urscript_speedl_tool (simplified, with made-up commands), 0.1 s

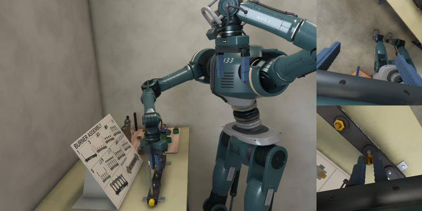R -55 540 1122, 1 100 0, 80 -1 -60, 16. L 222 140 894, 0 100 0, -39 0 92, 110. Base. Camera 615, -2 24 97, 100 8 0

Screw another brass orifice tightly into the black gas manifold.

right: speedl(in_tool([0.002, -0.003, 0.026, 0.00, 0.00, 0.00]), a=5)
right: rq_move(254)
left: speedl(in_tool([0.000, 0.000, 0.000, 0.00, 0.00, 0.00]), a=5)
left: rq_move(0)
set_base([0.000, 0.000, 0.00])
